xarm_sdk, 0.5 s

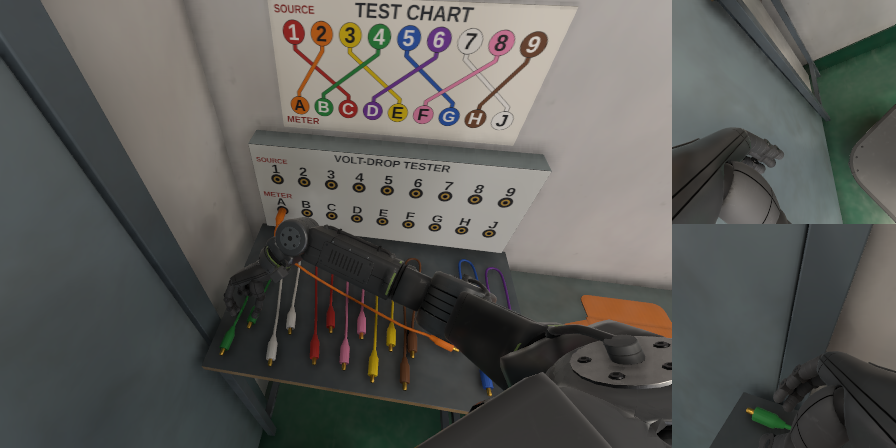R 486 -5 976, -40 31 -86, 62 78 -1, 29, tips 12 19 105, 20 60 105, 5 60 105, -9 34 55, -19 34 49. L 124 223 793, -34 7 -94, -94 4 34, 81, tips 13 10 103, 18 -89 104, 3 -90 105, -11 -90 102, -24 -88 86. Base. Head -26 47. Camera 123 -35 1573, 61 -30 -73, -43 -90 0
right.set_servo_cartesian([486.3, -4.6, 976.2, -179.5, -30.7, 141.1])
right.set_gripper_position(304)
right.move_thumb(12.3, 19.1, 104.7)
right.move_index(19.5, 60.5, 104.9)
right.move_middle(5.1, 60.5, 105.3)
right.move_ring(-8.6, 34.2, 55.5)
right.move_little(-18.6, 33.8, 48.9)
left.set_servo_cartesian([123.6, 222.6, 792.5, 159.9, 2.7, -93.4])
left.set_gripper_position(850)
left.move_thumb(12.8, 10.4, 103.3)
left.move_index(17.7, -89.2, 104.2)
left.move_middle(3.4, -89.6, 105.3)
left.move_ring(-10.5, -90.1, 102.1)
left.move_little(-23.7, -88.0, 85.7)
base.move(0.0, 0.0, 0.0)
head.move(-25.7, 47.0)

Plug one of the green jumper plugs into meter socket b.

right.set_servo_cartesian([529.5, 32.8, 934.2, -179.8, -28.1, 145.5])
right.set_gripper_position(307)
right.move_thumb(11.7, 18.4, 104.9)
right.move_middle(5.2, 60.9, 105.1)
right.move_ring(-8.6, 34.2, 55.6)
right.move_little(-18.4, 34.0, 48.3)
left.set_servo_cartesian([123.9, 223.0, 792.3, 159.9, 2.7, -93.4])
base.move(-0.1, 0.0, 0.0)
